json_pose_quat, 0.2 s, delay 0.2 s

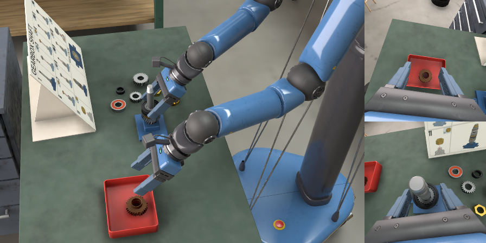R 586 61 95, 67 6 -74, 9 -100 0, 70. L 662 371 157, 67 -4 -74, -6 -100 0, 68. Base. Camera 740 1129 1155, -16 -67 -72, -98 21 3
{"right": {"position": [0.586, 0.061, 0.095], "rotation": [0.015, -0.932, -0.041, -0.360], "gripper": 0.070}, "left": {"position": [0.662, 0.371, 0.157], "rotation": [0.011, 0.933, -0.026, 0.358], "gripper": 0.068}, "base": [0.000, 0.000, 0.000]}

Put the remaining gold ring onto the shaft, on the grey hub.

{"right": {"position": [0.583, 0.061, 0.097], "gripper": 0.071}, "left": {"position": [0.663, 0.371, 0.157]}}
